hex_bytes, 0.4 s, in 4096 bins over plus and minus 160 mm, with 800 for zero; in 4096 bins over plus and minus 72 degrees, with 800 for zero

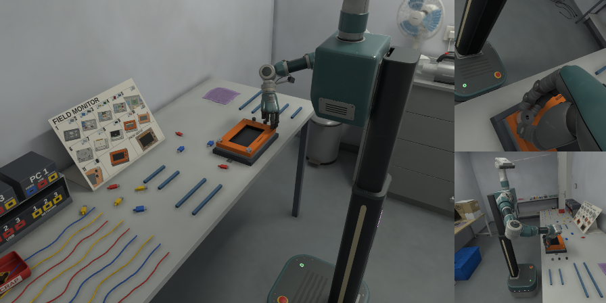R 186 844 1435, 0 100 0, 6 0 -100, 13, tips 15 31 125, 24 58 125, 6 60 125, -10 43 56, -22 42 51. Base. Camera 1715, -1 57 82, 100 2 0

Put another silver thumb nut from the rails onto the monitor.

7F77FA7F67FF7FBCEFFFF800800800800800800800800800800800800800800800800800800
